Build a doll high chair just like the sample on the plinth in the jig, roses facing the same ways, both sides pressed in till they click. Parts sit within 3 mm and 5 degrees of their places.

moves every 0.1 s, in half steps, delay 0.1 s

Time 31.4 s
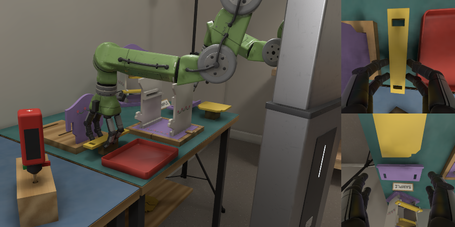C517 R534563580479595524447510416126t518426647i518574647m482574647r482426647e597519508 L451588462491599506585510448035t518524647i518474646m482475647r482525647e531523439

Lt500494498i500508498m500509497r500491497
Lt500488496i500517495m500518494r500483494
R502500499 L502496499t500483494i500523492m500525491r500476491
R510498494495500495500 L502476501
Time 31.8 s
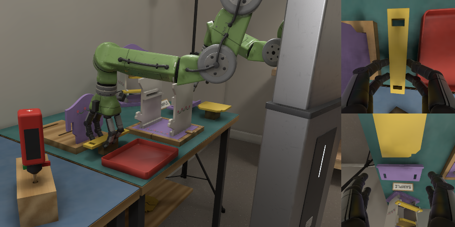C517 R534563580479595524447510416126t518426647i518574647m482574647r482426647e597519508 L451588462491599506585510448032t518523646i518475646m482476646r482523646e531523439

R522498488489500489500 L505458504499506502500m500523492
R532504482482500483500 L509462511498518501500
R537514479477500477500 L514478516498528501500
R539526478476500475500 L515488519497534503500
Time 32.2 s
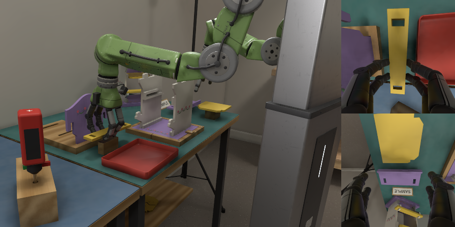C517 R539564577488598515448507415126t518426647i518574647m482574647r482426647e594518510 L452581464491599505580511441031t518522646i518476646m482477646r482523646e532522438

R542538476474500474500 L519496522497536503500
R539548478476500475500 L519500522497538503500
R534550481481500478500 L519500522497536503500
R525542484486500484500 L519498522497536503500
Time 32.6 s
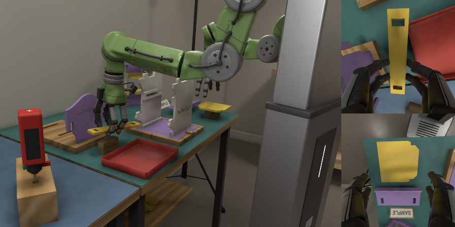C517 R548573572507600498449502414126t518426647i518574647m482574647r482426647e592517514 L455581468490599505561511422031t518522646i518476646m482477646r482523646e534521437

R517530490491500489500e494502507 L519498522498538501500e504490493
R510516494 L519498522498538501500
L519500522498536501500
L521498520498536501500
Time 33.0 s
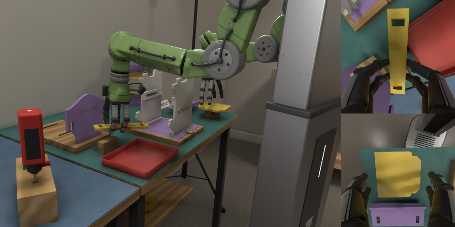C517 R551579571513599492449500414126t518426647i518574647m482574647r482426647e591517515 L459581474490599505538509408031t518522646i518476646m482477646r482523646e534520435

L521496520498536501500
L521496522498536501500
L521496522498536501500
L521494522498536499500
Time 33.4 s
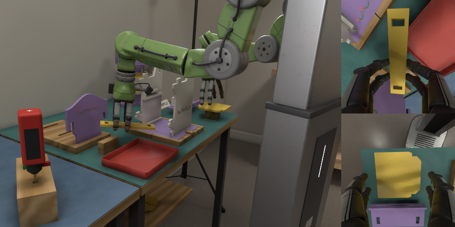C517 R551579570513599492449500414126t518426647i518574647m482574647r482426647e591517515 L463580479490599506512507401031t518522646i518476646m482477646r482523646e535519434

L521494522498536499500
L521492520499536498500
L523490521499534496500
L525488522499534496500
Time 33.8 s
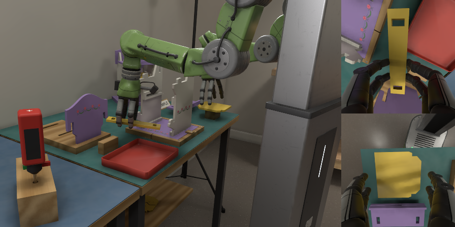C517 R551579571513599492449500414126t518426647i518574647m482574647r482426647e591517515 L467579483492599506488505401031t518522646i518476646m482477646r482523646e534519433

L523486521502532494500
L523484521502530492500
L526482520502528492500
L527482522502526492500
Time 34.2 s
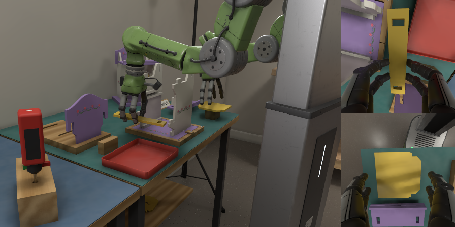C517 R551579571513599492449500414126t518426647i518574647m482574647r482426647e591517515 L472577488497600508466506406031t518522646i518476646m482477646r482523646e533518434

L530484527503524490500
L534492541502518492500
L538500550501510496500
L536504543501504498500
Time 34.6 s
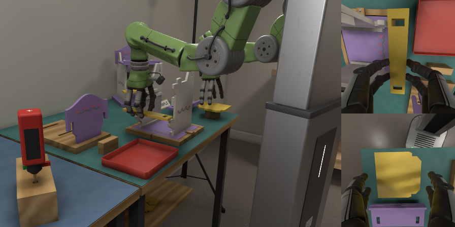C517 R551579571513599492449500414126t518426647i518574647m482574647r482426647e591517515 L479574496505600509450510414031t518522646i518476646m482477646r482523646e529518435

L524502532
L513502514
L505500504
hold
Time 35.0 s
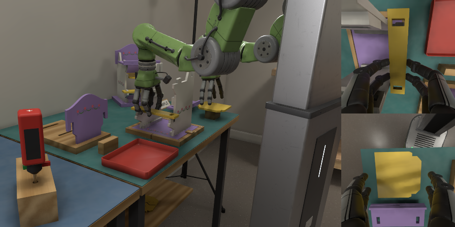C517 R551579571513599492449500414126t518426647i518574647m482574647r482426647e591517515 L483575502505600508449510415031t518522646i518476646m482477646r482523646e528518436

hold
R501514498498502499500 L501502498498502499500
R501528498 L501506498
R501530498 L500510500498502501500
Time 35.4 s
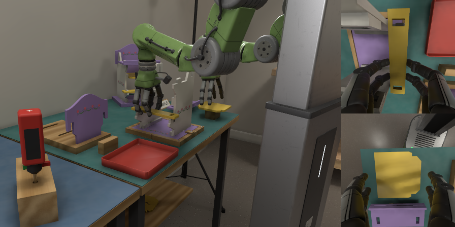C517 R551580570514599492448500414126t518426647i518574647m482574647r482426647e591518515 L484575502505600508448510415031t518522646i518476646m482477646r482523646e528519436

R501524498 L500512500498500501500
R501518498 L501514498
R501514496 L501512496
L501512496
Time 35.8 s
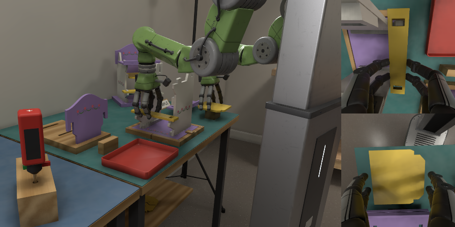C517 R551585571514599491448500415126t518426647i518574647m482574647r482426647e590519516 L483578502505600506448508415031t518522646i518476646m482477646r482523646e527519437

L501510498
R502498501 L500506500
hold
hold
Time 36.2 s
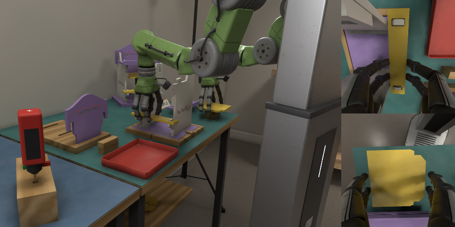C517 R551587570514599491448500415126t518426647i518574647m482574647r482426647e591519515 L483580502505600507448508415031t518522646i518476646m482477646r482523646e527519437

hold
Rt500503500i500497500m500497500r500503500 Lt500488496i500517494m500517494r500483494
Rt500505500i500495500m500495500r500505500 Lt500496499i500506499m500506499r500494499
Lt500501500i500499500m500499500r500501500
Rt500504500i500496500m500496500r500504500 Lt500501500i500499500m500499500r500501500
Rt500503500i500496500m500496500r500504500 Lt500502500i500498500m500498500r500501500
Rt500503500i500496500m500496500r500502500 Lt500502500i500498500m500498500r500502500
Rt500502501i500496501m500495501r500505501 Lt500506500i500495500m500495500r500506500
Rt500508502i500487503m500487503r500514503 Lt500509500i500491500m500491500r500510500
